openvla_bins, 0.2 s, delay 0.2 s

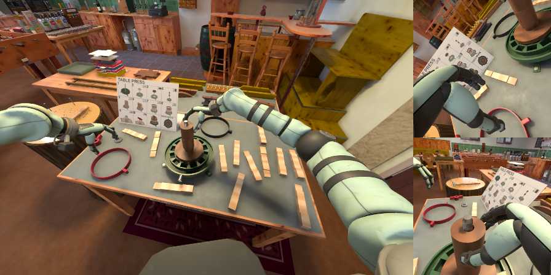R -69 -49 578, -52 81 25, -67 -58 47, 54, tips 15 5 105, 20 71 105, 5 72 105. L -372 23 509, -2 68 73, -38 67 -64, 66, tips 13 0 104, 20 -78 106, 5 -79 105. Base. Head -7 40. Camera 617, 2 -68 -73

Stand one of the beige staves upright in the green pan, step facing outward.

157 129 120 135 123 134 212 128 129 128 128 128 128 128 128 128 128 128 128 128 128 128 210 128 128 128 128 128 128 128 128 128 128 128 128 128 128
